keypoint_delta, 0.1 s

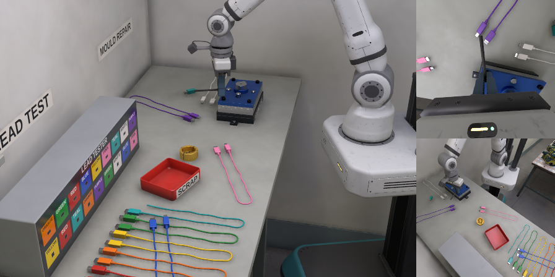R 35 785 1709, 1 100 0, -8 1 100, 5. Camera 881, 0 49 87, 100 1 0

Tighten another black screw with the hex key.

R501501502491500507507500494
